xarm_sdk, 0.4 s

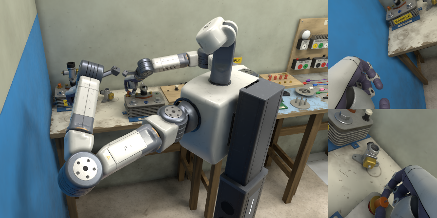R 660 -85 91, 4 10 -99, 98 -18 2, 5, tips 18 32 107, 18 60 108, 7 45 63, -10 43 56, -22 42 50. L 376 353 293, 0 -1 -100, -100 9 0, 7, tips 18 -31 107, 18 -63 108, 6 -43 74, -10 -40 66, -21 -39 60. Base. Camera -475 832 879, 59 -62 -52, -71 -70 3
right.set_servo_cartesian([659.6, -85.0, 91.5, 178.6, -5.9, 79.8])
right.set_gripper_position(47)
right.move_thumb(17.8, 32.1, 106.5)
right.move_index(18.2, 59.8, 108.4)
right.move_middle(6.8, 45.1, 62.6)
right.move_ring(-10.1, 43.2, 55.5)
right.move_little(-21.9, 42.1, 50.4)
left.set_servo_cartesian([375.7, 352.5, 293.2, -179.9, -0.4, -95.0])
left.set_gripper_position(62)
left.move_thumb(17.7, -31.1, 106.8)
left.move_index(17.9, -63.2, 108.0)
left.move_middle(6.1, -43.0, 73.8)
left.move_ring(-10.2, -40.4, 66.2)
left.move_little(-21.1, -38.9, 59.6)
base.move(0.0, 0.0, 0.0)

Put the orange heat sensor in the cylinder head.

right.set_servo_cartesian([659.6, -85.0, 86.5, 178.7, -6.1, 79.7])
right.set_gripper_position(0)
right.move_thumb(17.7, 38.4, 103.2)
right.move_index(19.9, 50.9, 103.6)
right.move_middle(6.8, 45.2, 62.5)
right.move_ring(-10.2, 43.5, 55.3)
right.move_little(-21.5, 42.1, 50.4)
left.set_servo_cartesian([375.8, 352.7, 293.2, -179.9, -0.4, -95.0])
left.move_thumb(18.0, -30.9, 106.8)
left.move_index(18.0, -62.8, 107.9)
left.move_middle(5.9, -43.2, 73.8)
left.move_ring(-9.9, -40.0, 65.5)
left.move_little(-21.3, -39.4, 59.0)
base.move(-0.1, -0.1, 0.0)
